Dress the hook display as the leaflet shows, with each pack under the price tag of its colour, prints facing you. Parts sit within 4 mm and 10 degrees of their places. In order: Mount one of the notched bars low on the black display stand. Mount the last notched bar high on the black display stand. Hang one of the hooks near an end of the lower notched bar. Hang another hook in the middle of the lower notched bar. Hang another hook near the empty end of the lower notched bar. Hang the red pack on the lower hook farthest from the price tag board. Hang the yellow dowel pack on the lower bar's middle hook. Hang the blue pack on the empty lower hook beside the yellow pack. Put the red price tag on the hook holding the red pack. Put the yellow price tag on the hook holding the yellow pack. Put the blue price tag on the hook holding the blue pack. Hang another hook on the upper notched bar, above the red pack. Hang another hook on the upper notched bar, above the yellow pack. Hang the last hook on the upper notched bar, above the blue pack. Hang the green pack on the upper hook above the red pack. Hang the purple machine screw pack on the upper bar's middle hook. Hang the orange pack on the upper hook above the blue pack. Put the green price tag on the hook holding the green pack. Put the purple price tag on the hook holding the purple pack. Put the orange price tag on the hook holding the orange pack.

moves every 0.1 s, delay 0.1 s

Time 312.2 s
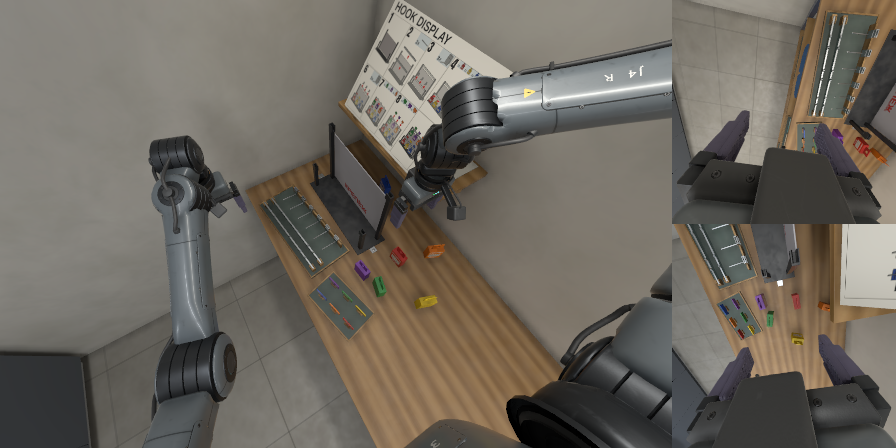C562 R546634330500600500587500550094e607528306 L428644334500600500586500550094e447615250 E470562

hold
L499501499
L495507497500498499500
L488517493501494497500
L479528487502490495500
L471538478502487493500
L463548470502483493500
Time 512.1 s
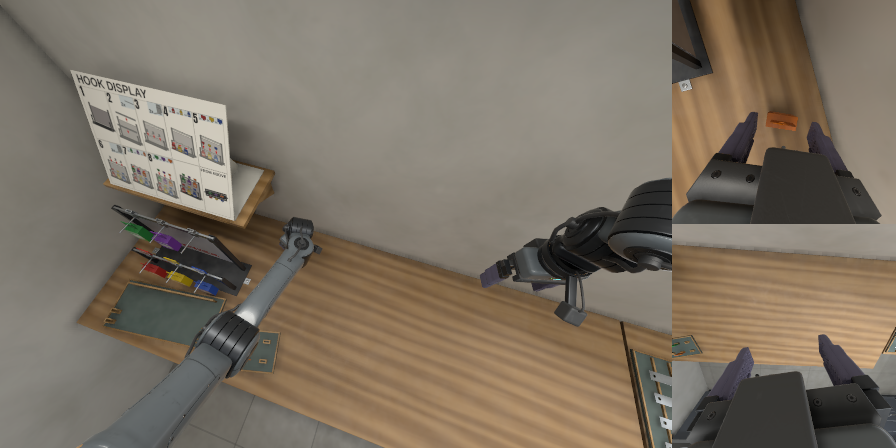C562 R589636288500600500600500493094e625530234 L455720354471591529569500572072e445640259 E504562

R500517500e500517499 Le493522497
R500515500e500516500 L500500500e494519498
R500513500e500513500 Le495514499
R500510500e500509500 L500501500e497510500
R500505500e500505500 Le499505500
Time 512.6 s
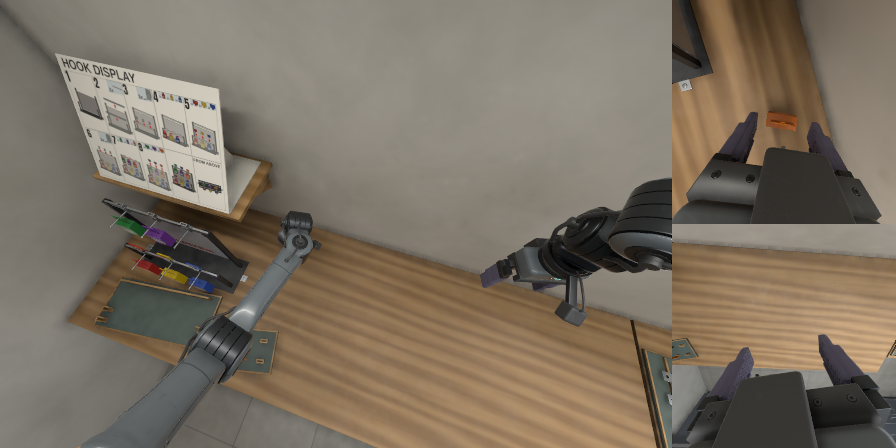C561 R591631290500600500600500493094e627525235 L457708355471591529569500572072e444637259 E504562

hold
hold
hold
L500502500
L499509500
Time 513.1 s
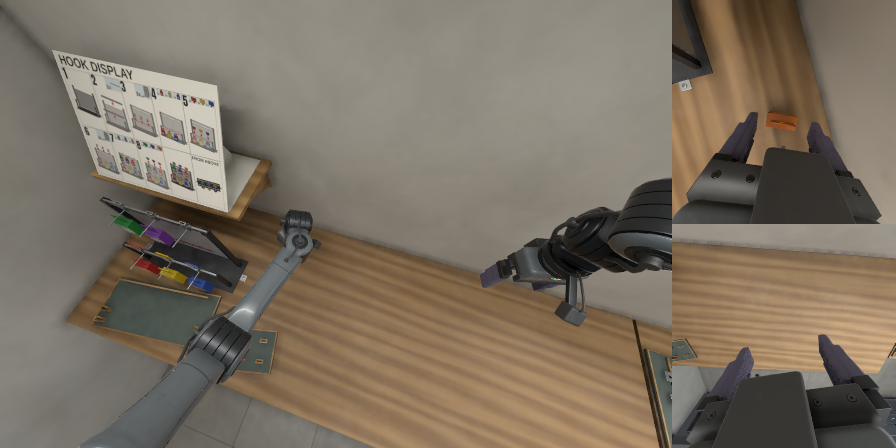C561 R591630290500600500600500493094e627524235 L457706355471591529569500572072e444635259 E504562

L499517501
L499522501
L500524501
L500524500
L500520500
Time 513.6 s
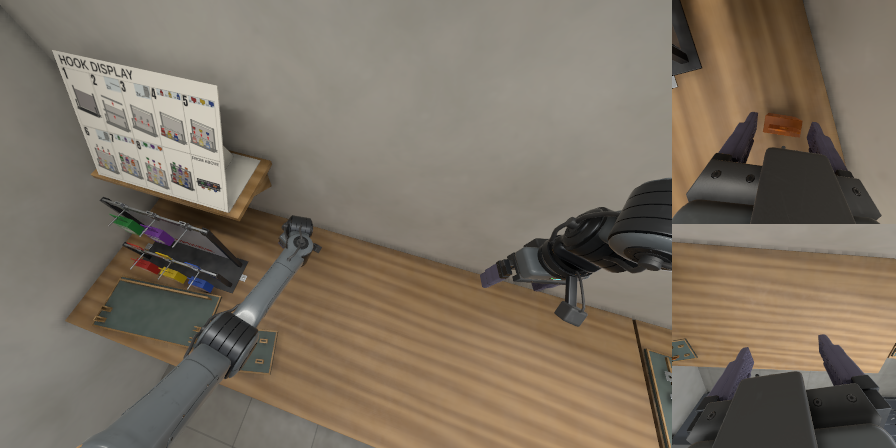C561 R591630290500600500600500493094e627524235 L457718356470591528569500572072e448633262 E504562

L500511500
L500503500
hold
L500501499499499500497
L500500500
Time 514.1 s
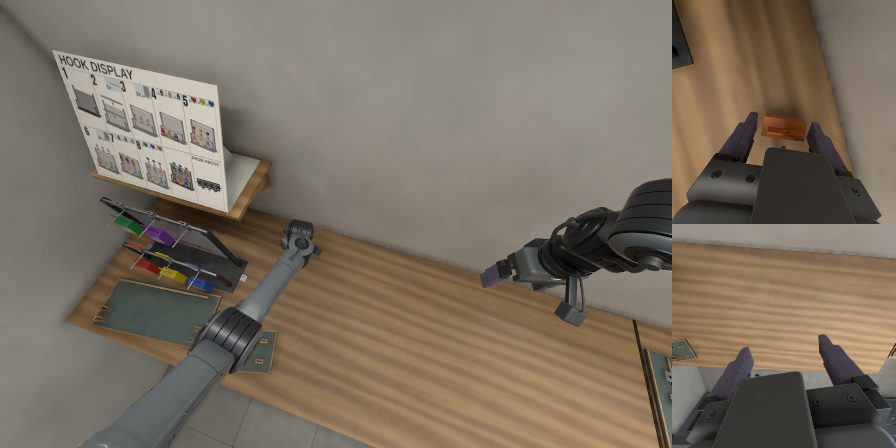C561 R591630290500600500600500493094e627524235 L457721355470591528569500573072e450631263 E504562

R500500500
hold
hold
L500500500500501500497
hold
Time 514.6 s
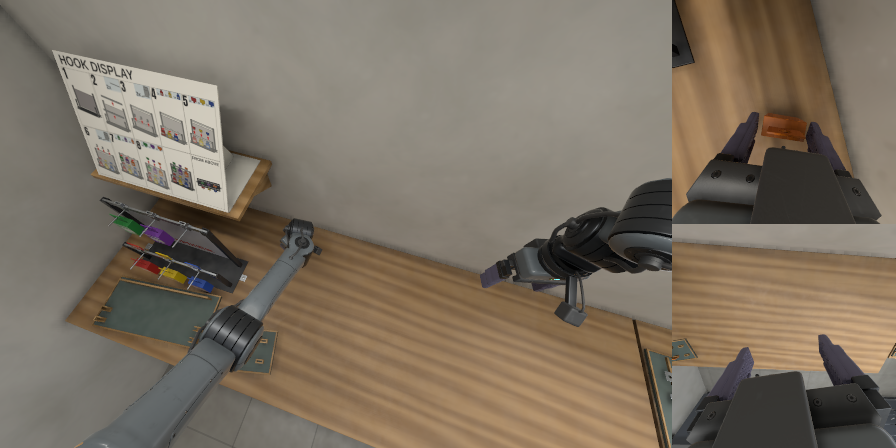C561 R591630290500600500600500493094e627524235 L457721356471591528569500572066e450631264 E504562

L500501500500500500497
hold
L500500500500500500497
L500499500
L500500500500500500497
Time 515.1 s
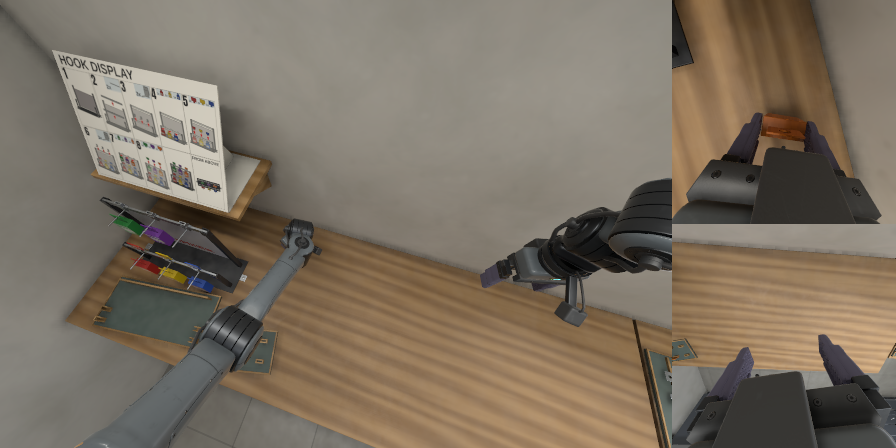C561 R591630290500600500600500493094e627524235 L457721356471591528569500572060e450631264 E504562

L500500500
L500500500500500500497
hold
hold
L500500500500500500497
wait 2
L500493500
L499486497
L493481484499503501500
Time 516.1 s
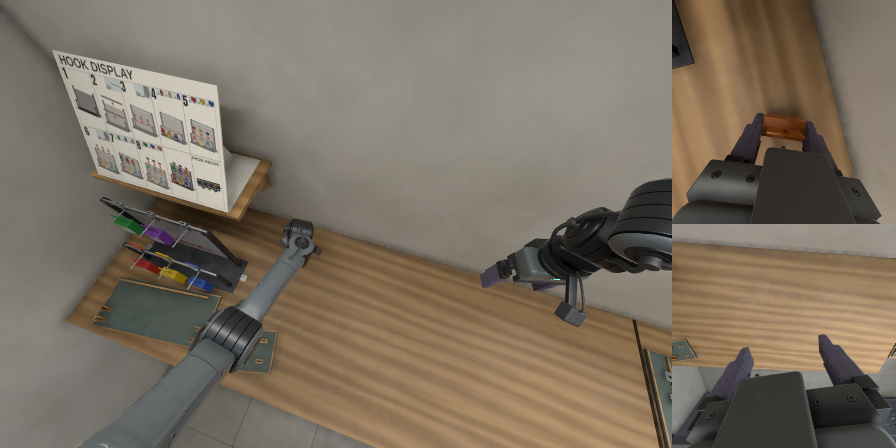C561 R591630290500600500600500493094e627524235 L457719356471591528569500572055e448633261 E504562

L487477469498507502500
L479472460497509503500
L473467460497511504500
L468465463496512505500
L465465465496512505500
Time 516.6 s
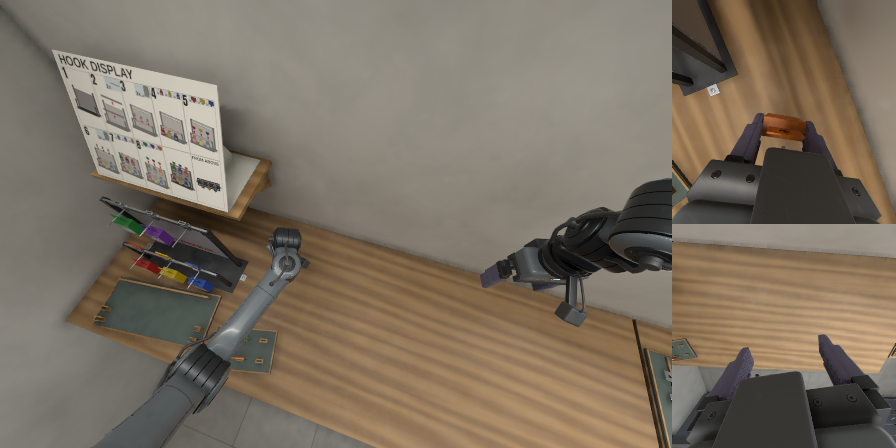C561 R591630290500600500600500493094e627524235 L445702336470591528580508559055e423643242 E504562

L462465469496512504500
L460466471496513503500
L457467473496514502500
L455468476497515500500
L454470481497516499500
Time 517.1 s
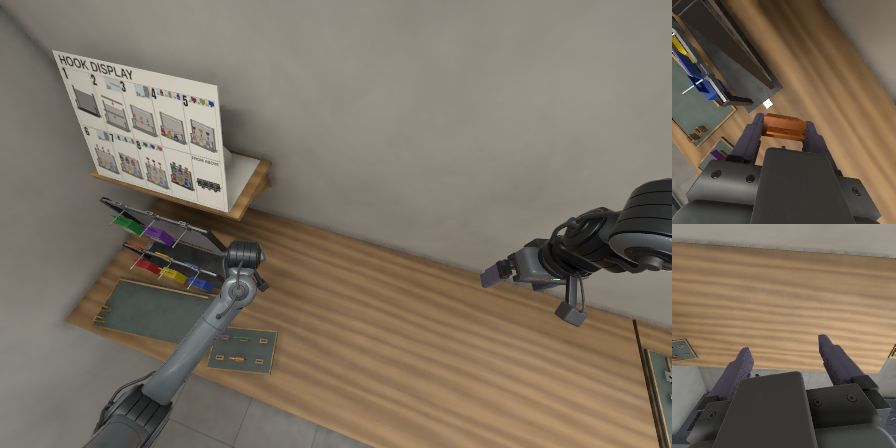C561 R591630290500600500600500493094e627524235 L423683320475592530592514535055e407644221 E504562

L453472484498518498500
L451475490499519497500
L451480493500520495500e569511510
L453484501501522494500e568502540
L456489508502524493500e552492563
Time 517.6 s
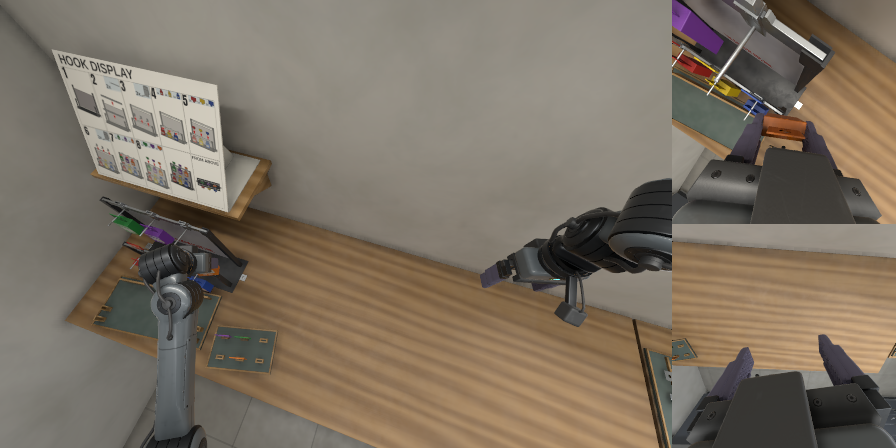C561 R591630290500600500600500493094e627524235 L399671315492594534600508503055e438649221 E504562

L465493512503523493500e527486564
L478496514504518495500
L488498512503512498500
L496499508501507500500
L499499504
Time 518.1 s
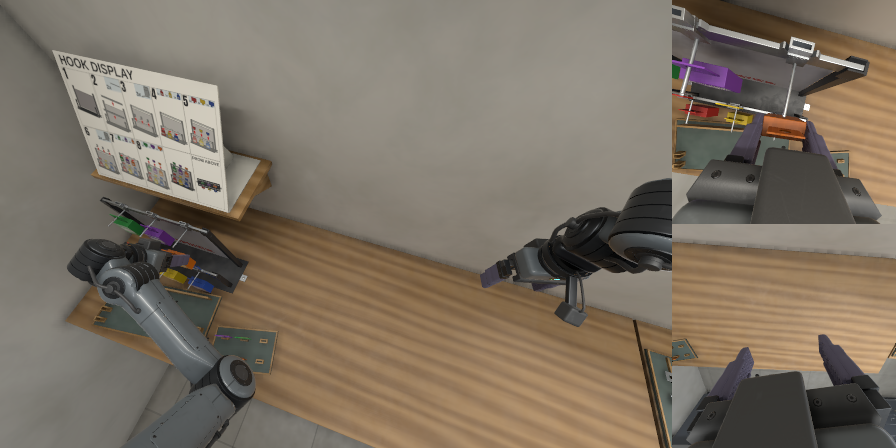C561 R591630290500600500600500493094e627524235 L386669320512592538595500470055e445644243 E504562

L499499502
hold
hold
hold
hold
L502500505501500500500
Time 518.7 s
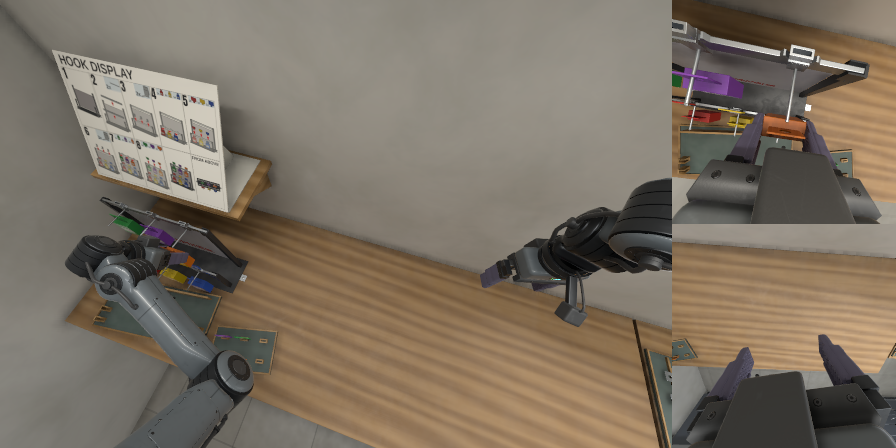C561 R591630290500600500600500493094e627524235 L385668321512592538595500469055e444643243 E504562

L504501510
L505501513
L504501514501500500500
L505502515
L505502515
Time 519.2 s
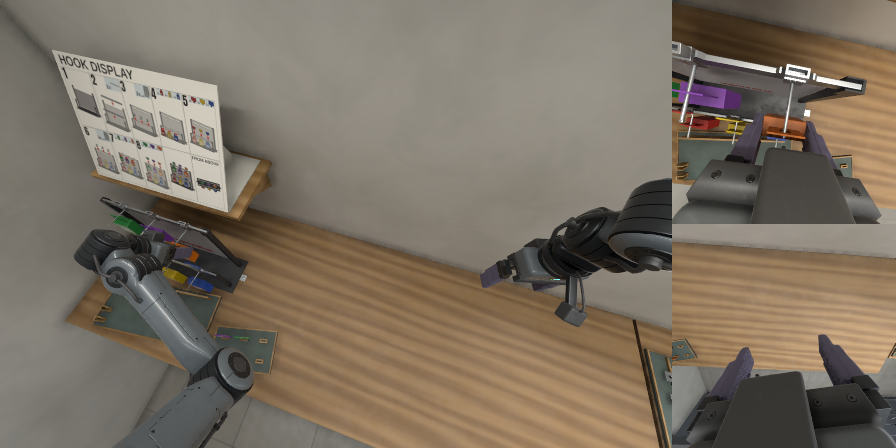C561 R591630290500600500600500493094e627524235 L387669327512591539595500469055e444643246 E504562

L504503511
L502504507
L501504503
hold
hold
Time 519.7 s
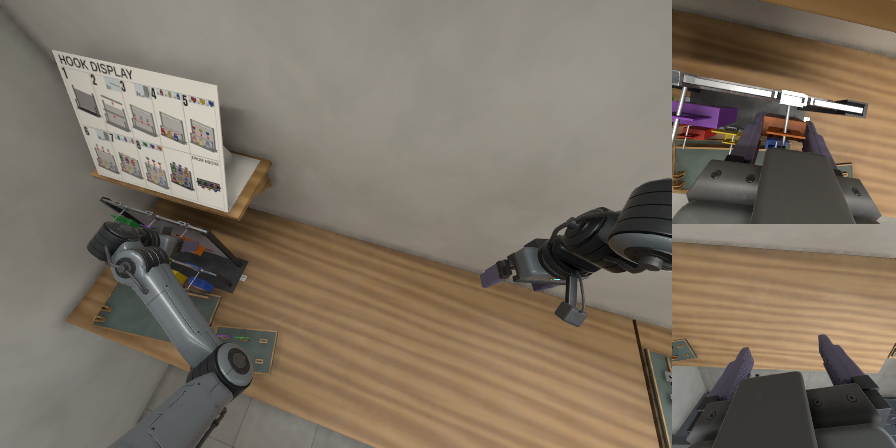C561 R591630290500600500600500493094e627524235 L389671331512591539595501469055e444642247 E504562

L500500500500500500517
hold
hold
hold
hold
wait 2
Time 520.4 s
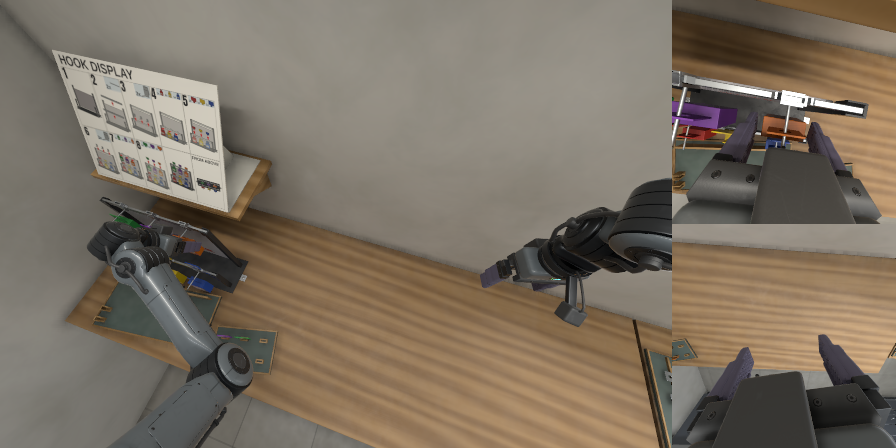C561 R591630290500600500600500493094e627524235 L389671331512591539595501469072e444642247 E504562

hold
L499489495
L498480488499499500500
L500487476498489501500
L507501464496478502460
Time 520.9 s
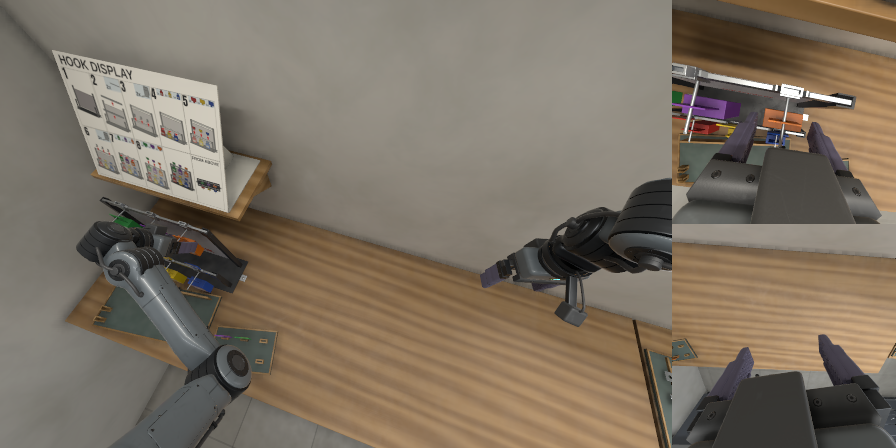C561 R591630290500600500600500493094e627524235 L388665326509592539597501476072e443644242 E504562

L516517458496471503460
L520525459498468504460
L524530461499467503500
L527532462500467502460
L528534463501468500471
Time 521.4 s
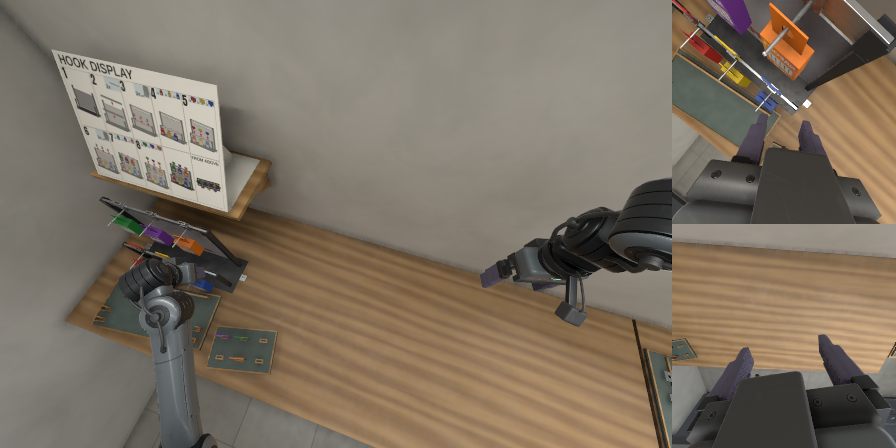C561 R591630290500600500600500493094e627524235 L402680302479593531592507540032e425648201 E504562

L529535463502468499500
L530536464501468497500
L528537463501468496500
L529538464501467496500
L527538464500467496500
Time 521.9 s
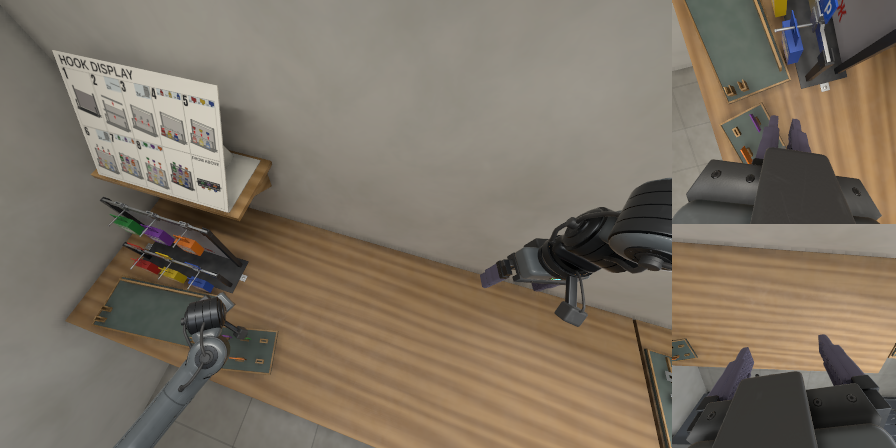C561 R591630290500600500600500493094e627524235 L417701281468593517552502585017e393637199 E504562

L522539466500467496500
L519538469500469497500
L513530478501476499500
L505520489501485500500
L501511495500492500500
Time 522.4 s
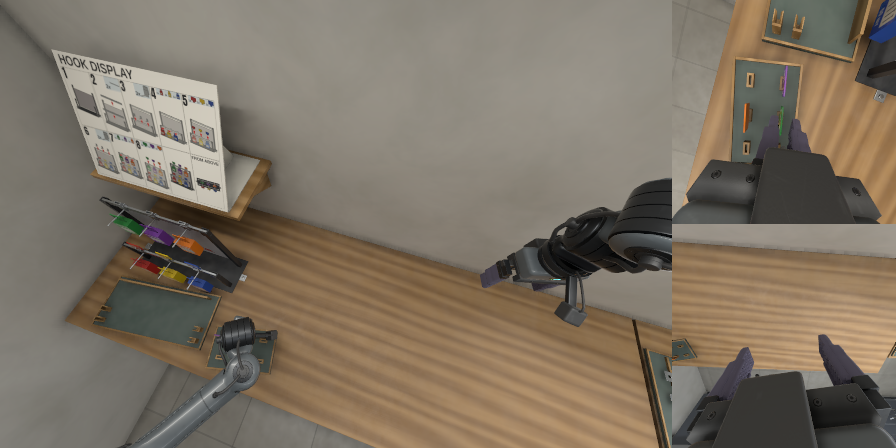C561 R591630290500600500600500493094e627524235 L424717269467594504511500599017e400641202 E504562

L501505497500497500500
hold
hold
L499500501
hold
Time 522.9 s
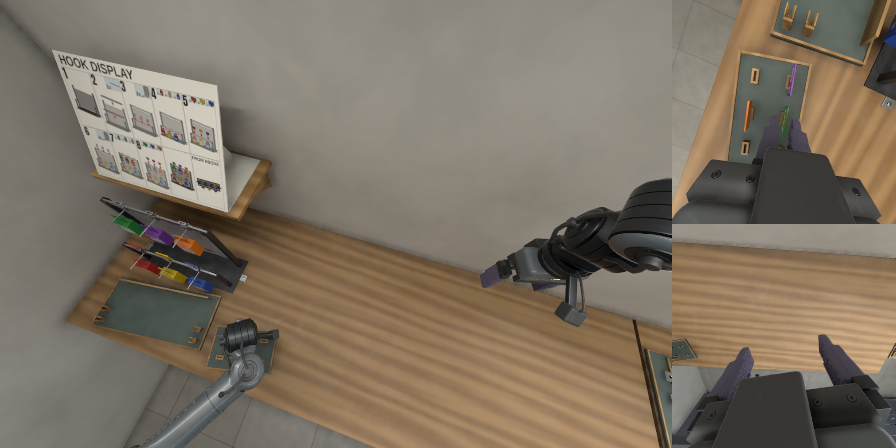C561 R591630290500600500600500493094e627524235 L424717269466594504509500600017e402642201 E504562

L500500500
hold
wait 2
R500499500 Le504500501
R500496500e500495500 L500501500e508499499
R500492500e500492500 Le513496493
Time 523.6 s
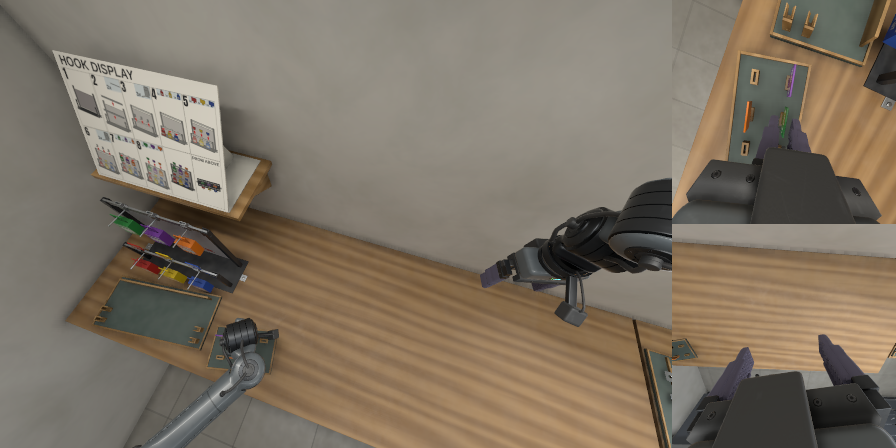C561 R591629290500600500600500493094e627523235 L424718269466594504509500600017e404642201 E504562

R500489500e500489500 Le516494490
R500487500e500486500 Le520492489
R500485500e500485500 Le522489489
R500483500e501482501 Le522487490
R500481500e500481500 Le521484492
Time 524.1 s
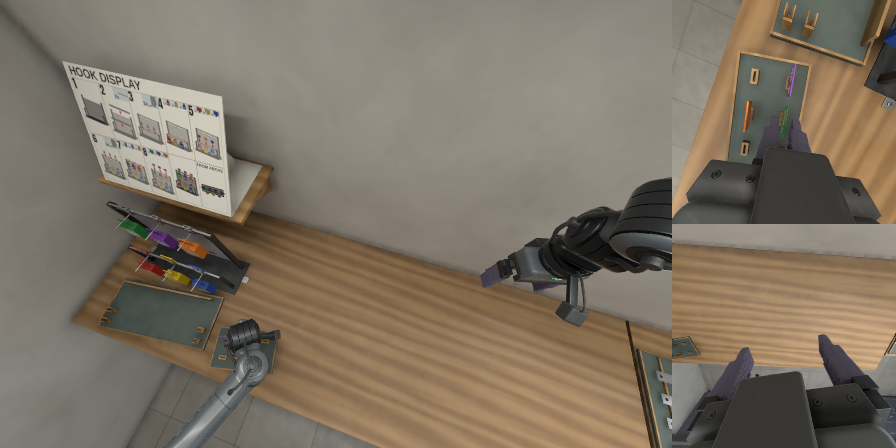C562 R592632287500600500600500493094e628526232 L425728266466594503510500600017e415647192 E504562

R500480500e500480500 Le521484494
R500479500e500480500 Le519483496
R500479500e500480500 Le518483498
R500480500e500480500 Le515482500
R500481500e500480501 Le513482502
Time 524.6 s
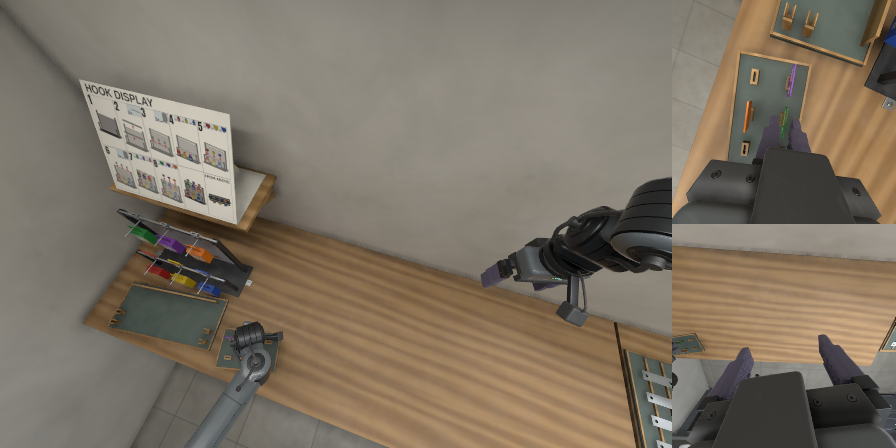C562 R591630286500600500600500493094e627525231 L424738266466594503510500600017e423648190 E504562

R500482500e500481501 Le512482504
R500484500e500483501 Le511484504
R500486500e500485501 L500499500e508487504
R500489500e500488500 L500499500e505490504
R500491500e500492500 L500499500e503493503
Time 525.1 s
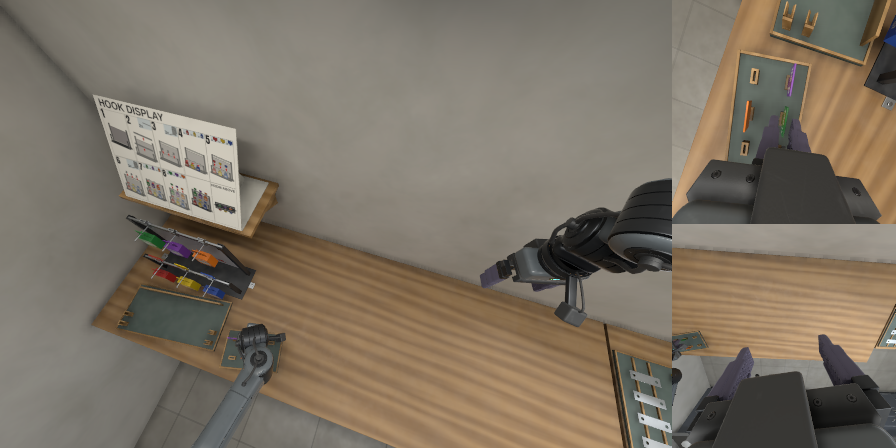C562 R591630284500600500600500493094e628525230 L424747263466594503509500600017e430649189 E504562

R500494500e500495500 Le502495502
hold
hold
hold
hold
L499507501500499501500
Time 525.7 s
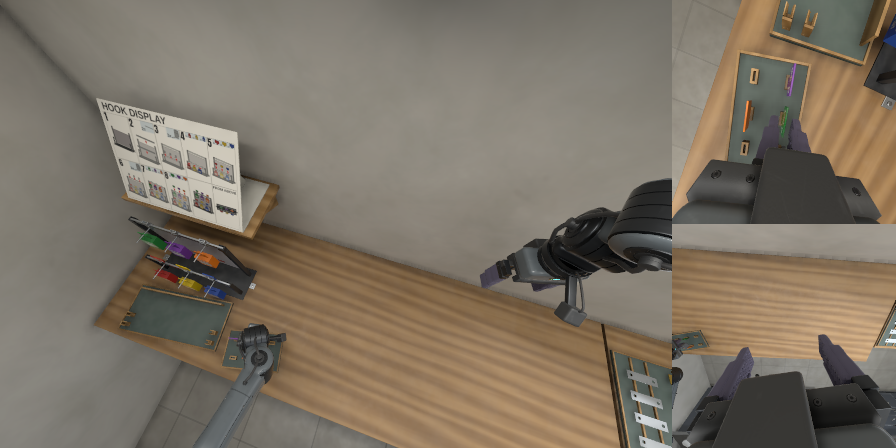C562 R591632283500600500600500492094e627527229 L424750264466594504510500599017e429650190 E504562

L499514501
L500517502
L500516500499500500500
L500509500
hold
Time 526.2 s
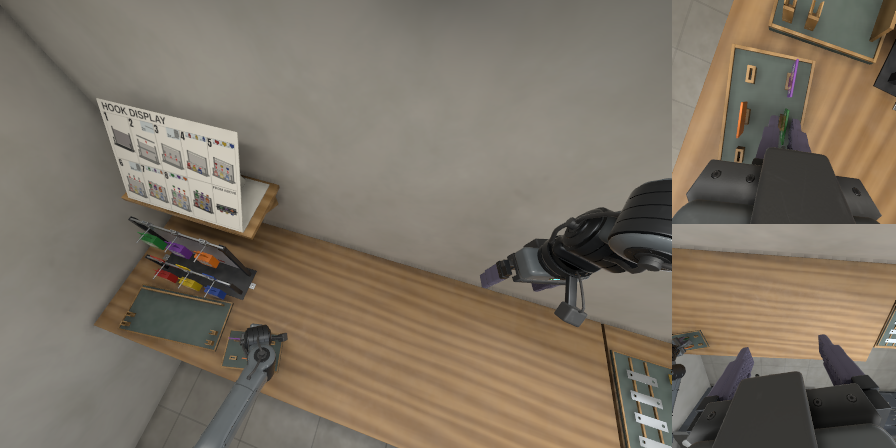C562 R591632283500600500600500492094e627527229 L424757264466594503509501600017e433651195 E504562

L500500500
L500500500500500500483
hold
hold
hold
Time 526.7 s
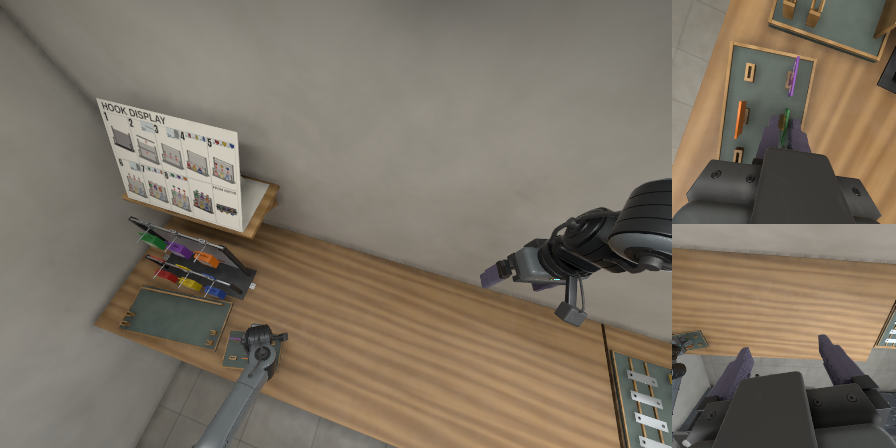C562 R591632283500600500600500492094e627527229 L424758264466594503509501600006e433651195 E504562

hold
hold
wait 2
L500487500
L499474502
L492469508500501500500
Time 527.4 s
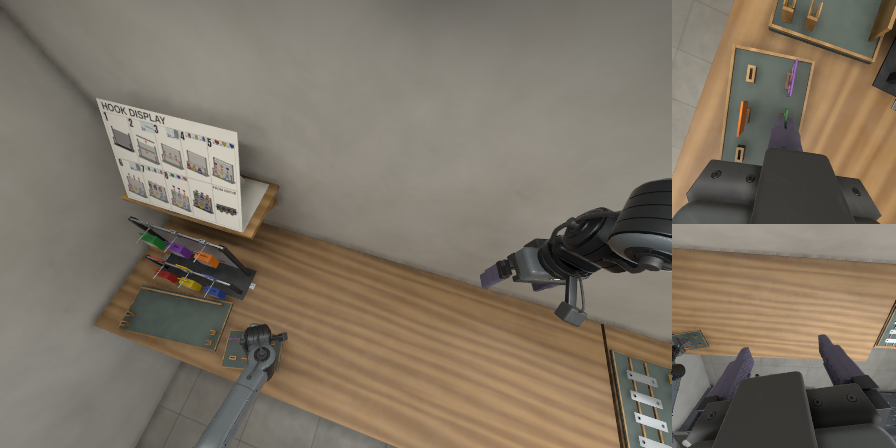C562 R591632283500600500600500492094e627527229 L424752264466594503509500600002e431651192 E504562

L484466517499502500500
L477462523
L474460526498501499500
L473460527498501499500
L472461529498501499500
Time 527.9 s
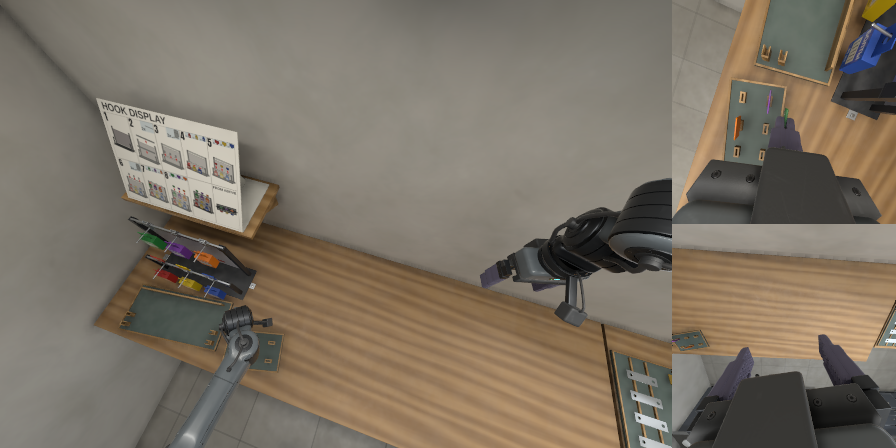C562 R591632283500600500600500492094e627527229 L411729278467594502512503599002e420650195 E504562

L471462529498501499500
L471462530
L470463530499501500500
L470464531498502499500
L470465532
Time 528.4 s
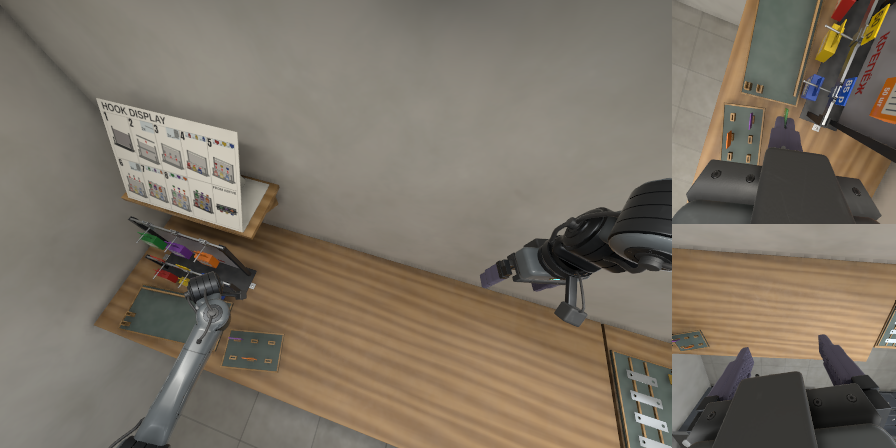C562 R591632283500600500600500492094e627527229 L395709295469595499515505599002e410648207 E504562

L470466532499501500500
L469467532500502500500
L468468534500502500500
L468469534500502500500
L467470536500502501500
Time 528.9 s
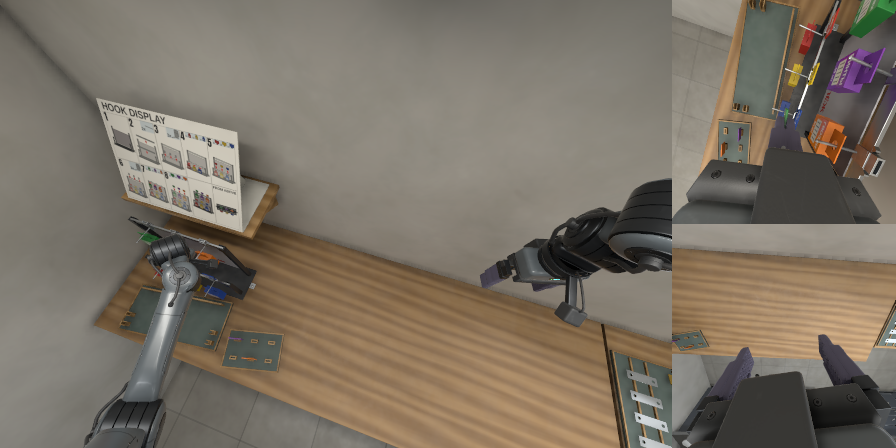C562 R591632283500600500600500492094e627527229 L379693312469595500518506598002e406645224 E504562

L467472536500502501500
L466473537500503501500
L465475537501504501500
L465478538501504501500
L464482539501504501500
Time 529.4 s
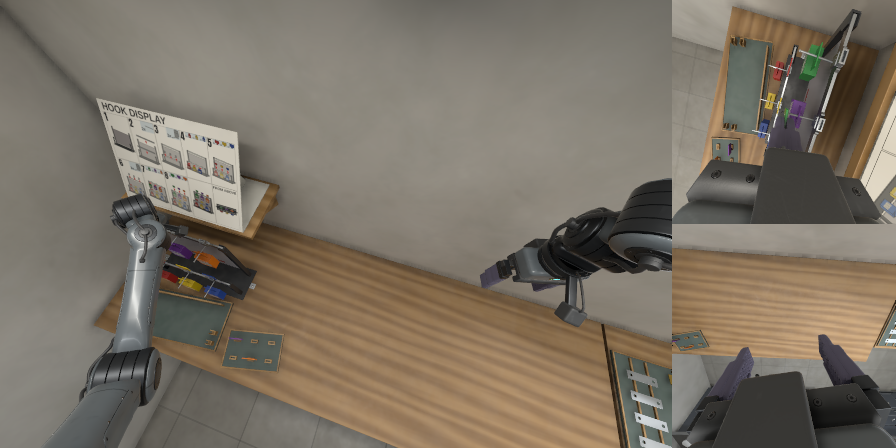C562 R591632283500600500600500492094e627527229 L359678334468595502524506597002e403635246 E504562

L462486540501504501500
L463495538502504502500
L465502534502505502500
L475508522501504502500
L485509512501502501500
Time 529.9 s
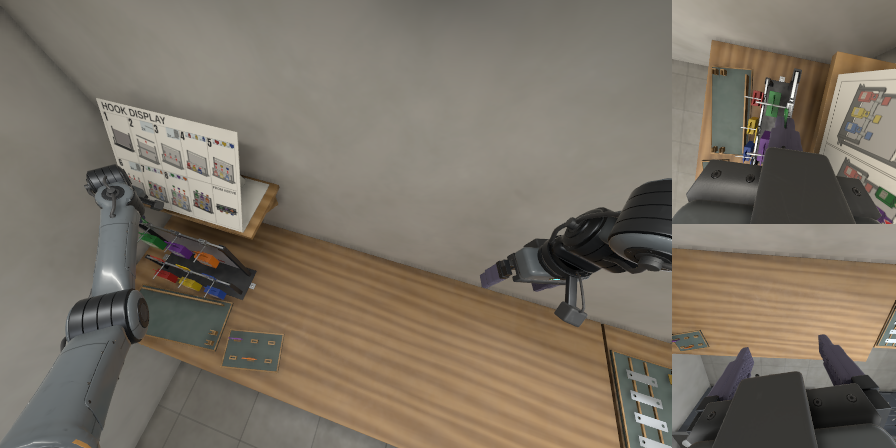C562 R591632283500600500600500492094e627527229 L342677351466594506531505595002e401616267 E504562

L494509504501501501500
L497505501
hold
hold
hold
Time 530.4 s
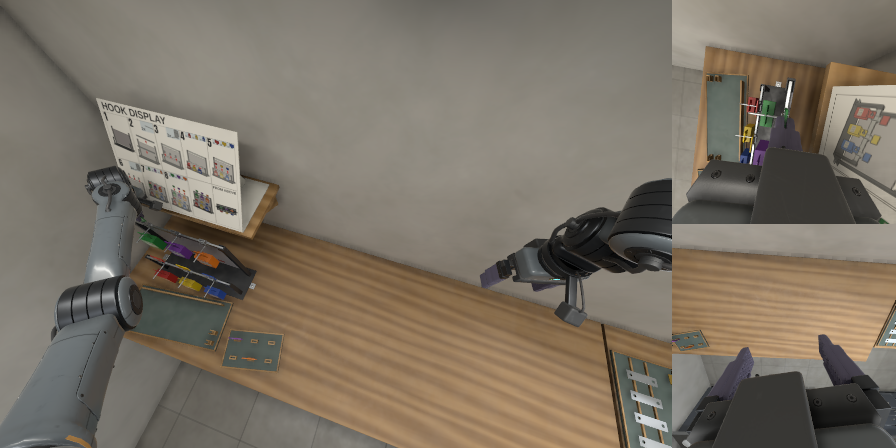C562 R591632283500600500600500492094e627527229 L340679351465594507531505595002e400613269 E504562

L500500500
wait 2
L500501500
L500503500500501500500
L501505500
L501506500
L500506501
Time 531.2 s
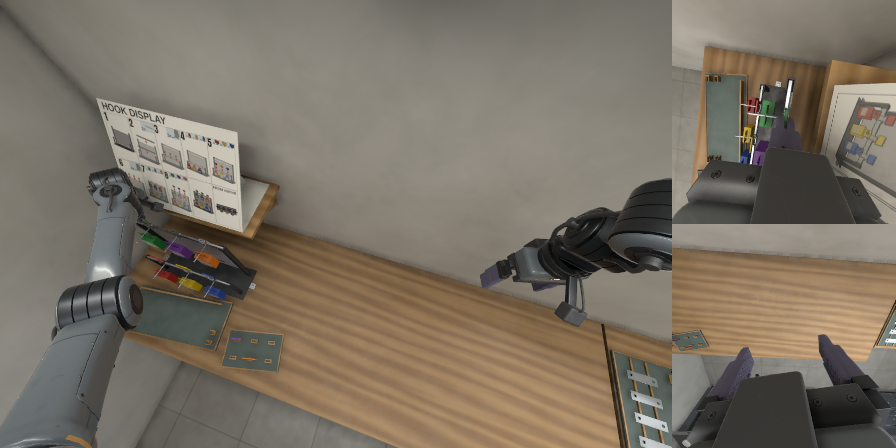C562 R591632283500600500600500492094e627527229 L341681351465594507532505595002e401613269 E504562

L500505501
L500505500
L500506500
hold
hold
